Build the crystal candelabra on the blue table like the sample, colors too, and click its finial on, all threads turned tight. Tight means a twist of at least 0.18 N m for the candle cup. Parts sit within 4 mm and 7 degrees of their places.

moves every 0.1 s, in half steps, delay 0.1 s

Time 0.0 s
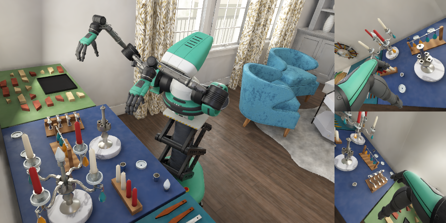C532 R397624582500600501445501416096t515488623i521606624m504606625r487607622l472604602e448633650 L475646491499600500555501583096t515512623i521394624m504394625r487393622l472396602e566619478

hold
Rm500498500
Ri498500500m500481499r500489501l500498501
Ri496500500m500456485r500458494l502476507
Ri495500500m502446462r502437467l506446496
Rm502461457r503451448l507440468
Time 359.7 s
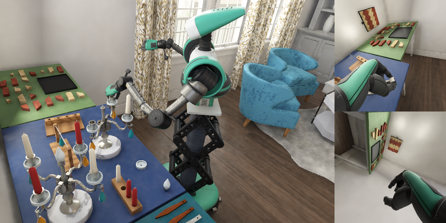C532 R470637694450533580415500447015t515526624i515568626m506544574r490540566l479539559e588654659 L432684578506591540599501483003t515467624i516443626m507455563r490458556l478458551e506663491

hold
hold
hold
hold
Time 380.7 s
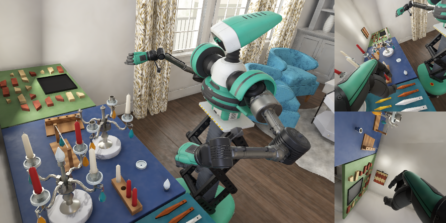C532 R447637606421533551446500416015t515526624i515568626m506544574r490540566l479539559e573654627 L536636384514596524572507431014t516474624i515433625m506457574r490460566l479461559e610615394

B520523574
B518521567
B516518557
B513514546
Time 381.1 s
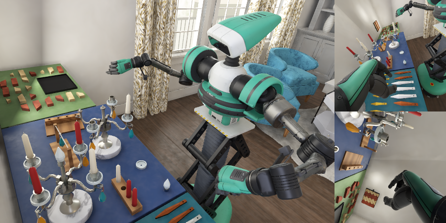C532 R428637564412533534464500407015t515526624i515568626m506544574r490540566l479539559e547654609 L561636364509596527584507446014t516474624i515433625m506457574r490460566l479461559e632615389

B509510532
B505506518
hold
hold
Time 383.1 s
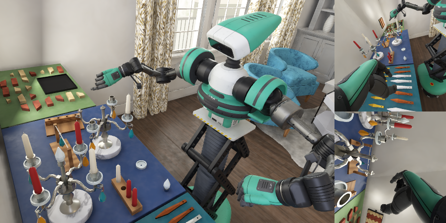C532 R426637514421553532462499408047t515504624i516589625m506544574r490540566l479539559e508647591 L572636358507596527588507453014t516474624i515433625m506457574r490460566l479461559e643615388

R536520385486512474500e433518396
R544526386485512476500
R551534391483514475500
R559542400483514475500
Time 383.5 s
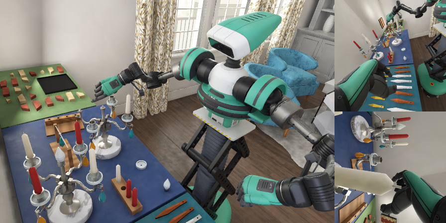C532 R434642492435568533453498412047t515504624i516589625m506544574r490540566l479539559e493647572 L572636358507596527588507453014t516474624i515433625m506457574r490460566l479461559e643615388

R565548411483516475500
R571556423483516475500
R576564435481518474500
R579572449480520474500
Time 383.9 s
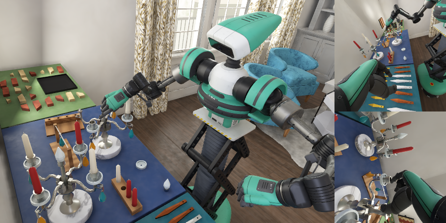C532 R447653475452582531442497418047t515504624i516589625m506544574r490540566l479539559e493655552 L572636358507596527588507453014t516474624i515433625m506457574r490460566l479461559e643615388

R580578460479522476500
R580582473479522476500
R578588483478522477500
R577592493478524477500
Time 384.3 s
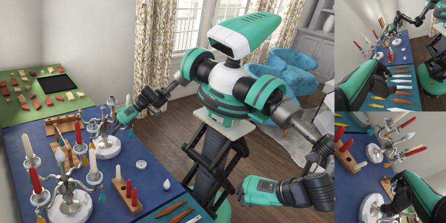C532 R464669467471593524430497428047t515504624i516589625m506544574r490540566l479539559e502665546 L572636358507596527588507453014t516474624i515433625m506457574r490460566l479461559e643615388

R574596501478526477500
R567598509478526477500
R560602515476526479500
R550602515477526481500e569520556
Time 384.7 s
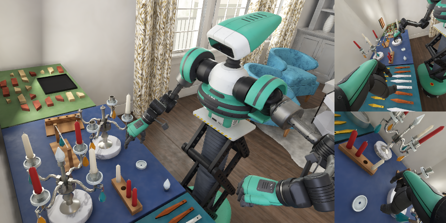C532 R479689467489599513418499442047t515504624i516589625m506544574r490540566l479539559e516673551 L572636358506596527588507453014t516474624i515433625m506457574r490460566l479461559e643615388

R540598514478524484500
R526580511484516490500
R514562507491508495500
R507544505
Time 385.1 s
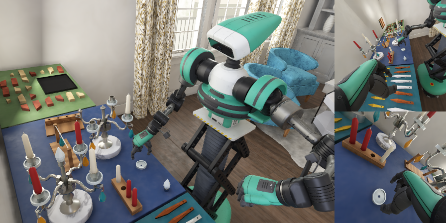C532 R487707469500600501411500454047t515504624i516589625m506544574r490540566l479539559e529676561 L572636358506596527588507453014t516474624i515433625m506457574r490460566l479461559e643615388

R503534503
hold
R500506500
hold
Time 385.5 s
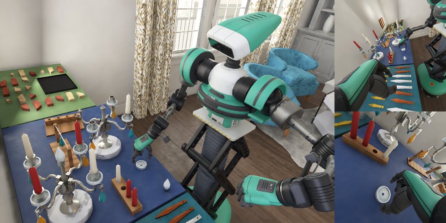C532 R487712470500600500411500455047t515504624i516589625m506544574r490540566l479539559e532676563 L572636358506596527588507453014t516474624i515433625m506457574r490460566l479461559e643615388

hold
R500512500
R500524500500502500500
R500532500
R500530500
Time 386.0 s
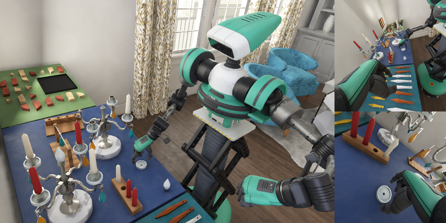C532 R487715470500600500411500455047t515504624i516589625m506544574r490540566l479539559e532676563 L572636358506596527588507453014t516474624i515433625m506457574r490460566l479461559e643615388

R500524500
R500516500
hold
R499502502
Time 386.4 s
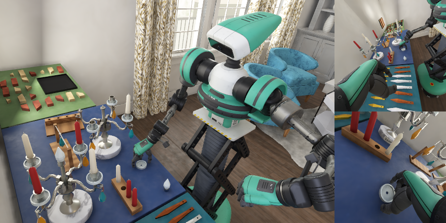C532 R487720470500600500410500455047t515504624i516589625m506544574r490540566l479539559e533677563 L572636358506596527588507453014t516474624i515433625m506457574r490460566l479461559e643615388

hold
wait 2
Rt500506500i500493500
hold
Rt500505500i500494500
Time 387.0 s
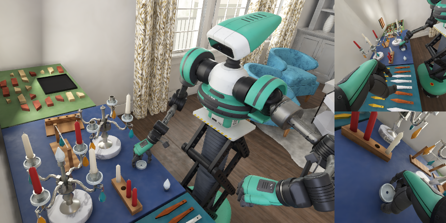C532 R487720470500600500410500455042t515507624i516585625m506544574r490540566l479539559e533677563 L572636358506596527588507453014t516474624i515433625m506457574r490460566l479461559e643615388

Rt500504500i500494500
Rt500504500
Rt500504500i500495500
Rt500502500i500497500
Rt500509499i500491499m500500498r500500498l500500498
Rt501516498i501485498m500500497r500500497
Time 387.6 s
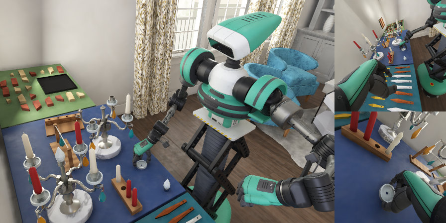C532 R487720470500600500410500455035t515511624i515579625m506544574r490540566l479539559e533677563 L572636358507596527588507453014t516474624i515433625m506457574r490460566l479461559e643615388

Rt501517498i501484498m500500497r500500497l501500497
R500494500t501518498i502481497m500500497r500500497
R500482500m500500497r500500497l501500498
R499468497m500500497r500500497l500500498
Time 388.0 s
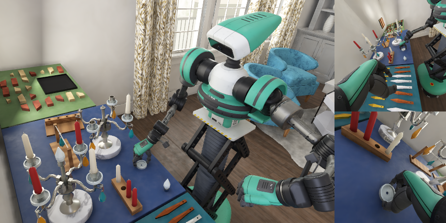C532 R487720470500600500410500455033t515513624i515577625m506544570r490540562l479539556e533677563 L572636358507596527588507453014t516474624i515433625m506457574r490460566l479461559e643615388

R498458495m500500497r500500497l500500498
R493446491500498500500
R486432485498496499500t501519497m500500497r500501497l500501498
R478416479498496499500e463498468
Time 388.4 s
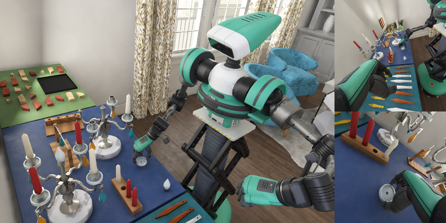C532 R487712469500600500411500455033t515513624i515577625m506544567r490540559l479540554e532677562 L572636358507596527588507453014t516474624i515433625m506457574r490460566l479461559e643615388

R469402472499496497500m500500497l500501498e453496454
R461392472498496499500e446492443
R455390471498494499500m500501498r499501499l500501499
R449392476
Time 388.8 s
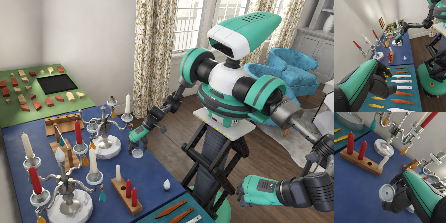C532 R481693464501600499412500453033t515513624i515577625m506544563r490541557l479541552e523676553 L572636358506596527588507453014t516474624i515433625m506457574r490460566l479461559e643615388

R444392478500496500500
R439394487r500502499
R432398495498498499500
R426406506
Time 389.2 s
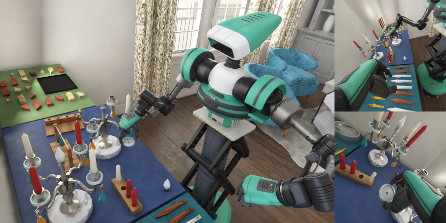C532 R470672460501600498413500450033t515513624i515577625m506545562r490542556l478542551e511671540 L572636358507596527588507453014t516474624i515433625m506457574r490460566l479461559e643615388

R420412516
R413422529500502500500
R407434541500504500500
R403452553501504498500
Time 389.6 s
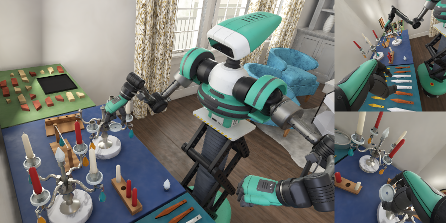C532 R454655462501600498413500450033t515513624i515577625m506545562r490543556l478542551e500663533 L572636358506596527588507453014t516474624i515433625m506457574r490460566l479461559e643615388

R402466563501506498500
R403482570500506500500
R403496576502508501500
R406510579502508501500
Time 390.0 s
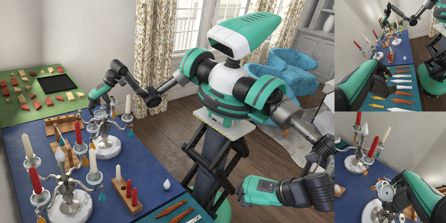C532 R435647474503600498412502453033t515513624i515577625m506545562r490543556l478542551e492655535 L572636358506596527588507453014t516474624i515433625m506457574r490460566l479461559e643615388

R410520581502510501500
R416528576500510500500
R424532571500510500500
R436532560502508501500
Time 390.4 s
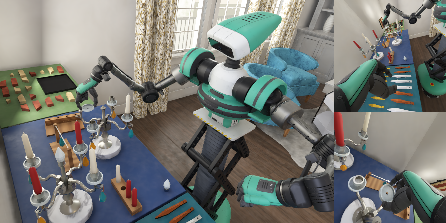C532 R417651489503600499409503459033t515513624i515577625m506545562r490543556l478542551e489652542 L572636358506596527588507453014t516474624i515433625m506457574r490460566l479461559e643615388

R451530549502506501500
R465524534502506501500
R476518526
R484510516
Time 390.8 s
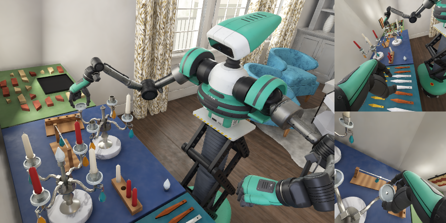C532 R406656500504600499407504463033t515513624i515577625m506545562r490543556l478542551e488650546 L572636358506596527588507453014t516474624i515433625m506457574r490460566l479461559e643615388

R493506508
hold
hold
hold
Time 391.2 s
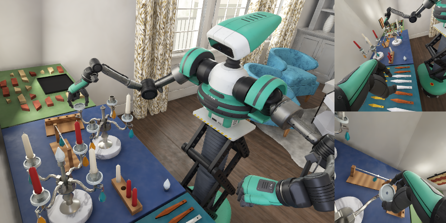C532 R404658502504600500407503464033t515513624i515577625m506545562r490543556l478542551e488650547 L572636358507596527588507453014t516474624i515433625m506457574r490460566l479461559e643615388

hold
hold
R503498499
hold
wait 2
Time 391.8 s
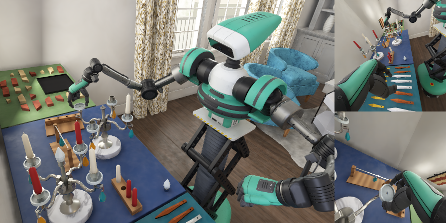C532 R404658502503600500407503464033t515513624i515577625m506545562r490543556l478542551e488650547 L572636358507596527588507453014t516474624i515433625m506457574r490460566l479461559e643615388

R498500499
R498504499
R498506499
R498510499
R500510500t500518498
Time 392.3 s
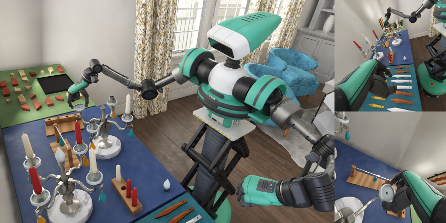C532 R403659501503600500407503464033t515513624i515577625m506545562r490543556l478542551e488651547 L572636358507596527588507453014t516474624i515433625m506457574r490460566l479461559e643615388

R502510501
R502510501
R500510500
R500512500
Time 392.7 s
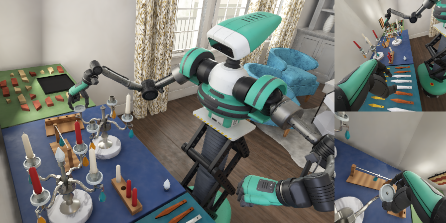C532 R404661501503600500407503464033t514513624i515577625m506545562r490543556l478542551e489651547 L572636358507596527588507453014t516474624i515433625m506457574r490460566l479461559e643615388

R500512500
hold
R500504500
hold
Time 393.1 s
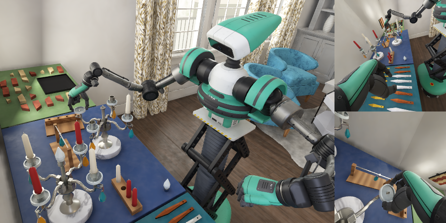C532 R404663501504600500407503464033t514513624i515577625m506545562r490543556l478542551e489652547 L572636358507596527588507453014t516474624i515433625m506457574r490460566l479461559e643615388

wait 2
Rt501509499i501491499
Rt501500500i500499500
Rt500499500i500501500
Rt500499500i500501500
Rt500498500i500502500
Rt500498500i500502500
Rt500494500i500508500m500499504r500498504l501498502
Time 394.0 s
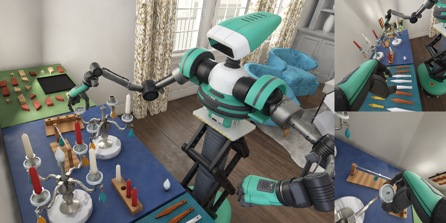C532 R404663501503600500407503464038t514510624i515580625m506545562r490543556l478542551e489652547 L572636358507596527588507453014t516474624i515433625m506457574r490460566l479461559e643615388

Rt501497500i500507500m500499506l501497503
Ri500504500m500500507r500498507l500498505
Rm500500506
R500494500m500500505l501499503
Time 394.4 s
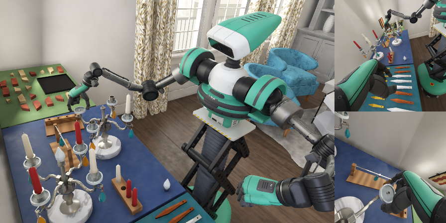C532 R404663501503600500407503464044t515506624i515587625m506544569r490540562l478539555e489652547 L572636358507596527588507453014t516474624i515433625m506457574r490460566l479461559e643615388

R499484502m500500504r500500502l501500502
R499476502r500500502
R500474500m500500501r500500502l500500501
R500474500l500500501
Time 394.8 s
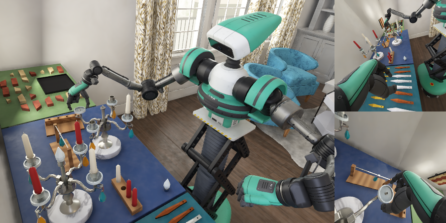C532 R403660501503600500407503464044t515506624i515587625m506544574r490540565l479539558e489651547 L572636358507596527588507453014t516474624i515433625m506457574r490460566l479461559e643615388

R500474500r500500501l500500501
R500478500
hold
hold
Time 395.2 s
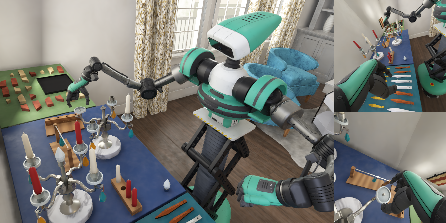C532 R403656501503600500407503464044t515506624i515587625m506544574r490540566l479539559e487649546 L572636358507596527588507453014t516474624i515433625m506457574r490460566l479461559e643615388

hold
R502494520t500502500i500497500
R503490539t500508500i500492500
R504494561t500501500i500499500
R506510574500498500500t500507500i500493500m500500499r500500499l500501500
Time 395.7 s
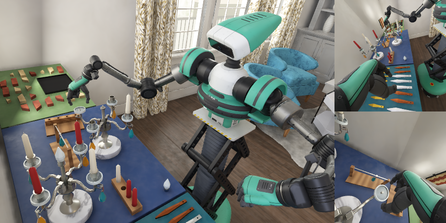C532 R404655505503600500407503464039t515509624i515583625m506544574r490540566l479539559e487649548 L572636358507596527588507453014t516474624i515433625m506457574r490460566l479461559e643615388

R507532589497492501500t500503500i500496500m500500501r500500501l500500501
R509552596497484501500i500495500m500500501r500500501
R514572594499480502500t500503500
R518582587499480504500t500503500i500495500m500500499r500500499l501500500
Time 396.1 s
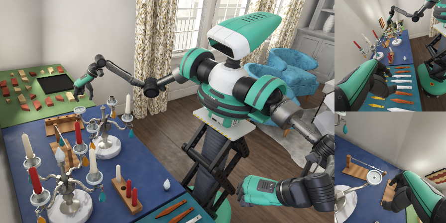C532 R405660521503600499409502459032t515514624i515578626m506544575r490540566l478539560e492653559 L572636358506596527588507453014t516474624i515433625m506457574r490460566l479461559e643615388

R521590578501482504500t501510499i501489498m500500497r500500497l501501498
R523594572501482503500t500501500i500499500m500499500r500500499l500501500
R526598564502480501500t500499500i500504500m500500501r500500501
R526602558502480501500l500500501
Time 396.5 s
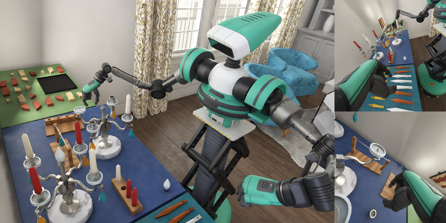C532 R409677537500600499415500447021t516520624i516570625m506543573r490540565l479539559e503660568 L572636358506596527588507453014t516474624i515433625m506457574r490460566l479461559e643615388

R523598548502482501500
R518592538502484501500
R513576524502488501500
R508558513500492500500
